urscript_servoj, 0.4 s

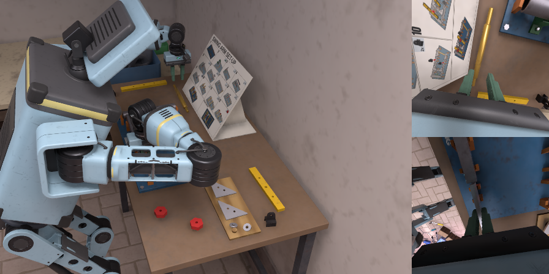R joints 112 20 -90 135 -95 92 25, 283 -45 79, 0 0 -100, 100 1 0, 8. L joints 107 63 -74 84 85 -96 -71, 536 464 103, -1 0 -100, -100 1 1, 29. Torso joints 395. Base. Camera 96 -1186 1036, 27 76 -60, 95 -32 2
servoj([1.9590, 0.3447, -1.5671, 2.3619, -1.6576, 1.6117, 0.4349]) # right
rq_move(237) # right
servoj([1.8704, 1.1070, -1.2943, 1.4603, 1.4803, -1.6792, -1.2454]) # left
rq_move(187) # left
set_torso([0.395])
set_base([0.000, 0.000, 0.0000])

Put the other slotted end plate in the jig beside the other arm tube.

servoj([1.9436, 0.3455, -1.5847, 2.3600, -1.6844, 1.6043, 0.4329]) # right
rq_move(255) # right
